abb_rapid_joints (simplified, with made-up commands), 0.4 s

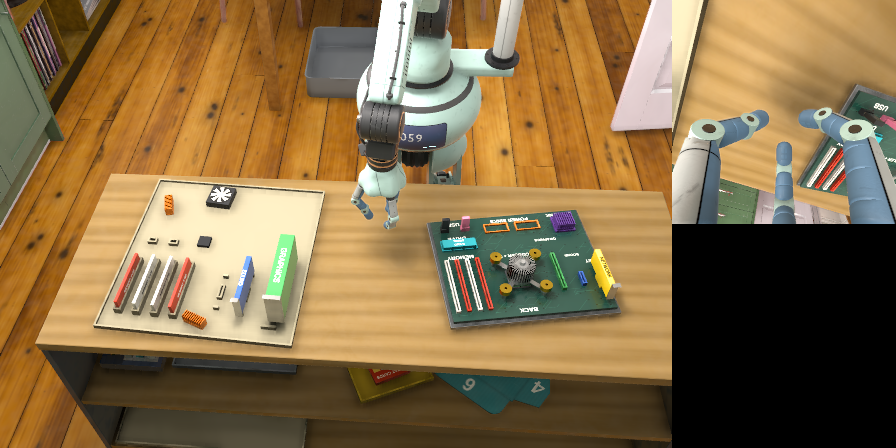R joints 10 29 105 2 42 -98, 480 -79 116, 0 1 -100, 4 100 1, 36, tips 0 -26 146, 23 13 146, -22 13 147. Torso joints 320. Base. Camera 1472 -49 1176, -67 -9 -74, -9 100 -4
MoveAbsJ [9.5,29.1,105.3,1.6,41.7,-98.4], v10, fine, tool0;
g_MoveTo 36.1;
Set_thumb [0.0,-26.3,146.4];
Set_index [22.6,12.8,146.5];
Set_middle [-22.3,13.2,146.6];
Set_torso [319.9];
Set_base [0.0,0.0,0.0];

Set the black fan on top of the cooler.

MoveAbsJ [21.6,28.7,106.5,2.5,41.4,-110.0], v300, fine, tool0;
g_MoveTo 36.6;
Set_thumb [0.0,-26.8,146.5];
Set_index [22.8,12.4,146.4];
Set_middle [-22.5,14.1,146.7];
